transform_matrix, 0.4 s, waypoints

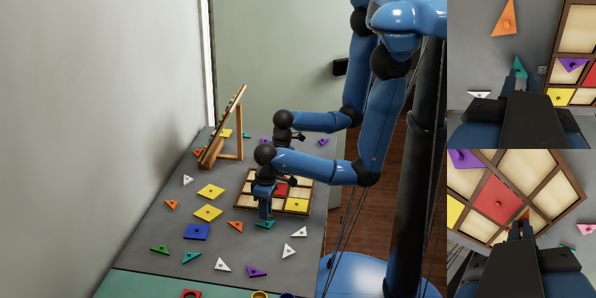R 385 -27 850, 6 -1 -100, 68 -73 5, 10. L 432 230 851, 0 0 -100, -32 -95 0, 25. Base. Camera 408 1610 1858, 10 -87 -48, -100 -9 -4
right matrix: 0.727 0.684 0.059 0.385 0.686 -0.728 -0.008 -0.027 0.037 0.046 -0.998 0.850; gripper: 0.010
left matrix: 0.947 -0.322 0.002 0.432 -0.322 -0.947 -0.003 0.230 0.003 0.002 -1.000 0.851; gripper: 0.025
base: 0.000 0.000 0.000

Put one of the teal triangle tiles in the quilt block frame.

right matrix: 0.730 0.680 0.069 0.385 0.682 -0.731 -0.015 -0.027 0.040 0.058 -0.998 0.845; gripper: 0.000
left matrix: 0.932 -0.362 0.001 0.430 -0.362 -0.932 0.004 0.236 -0.001 -0.004 -1.000 0.847
base: 0.000 0.000 0.001
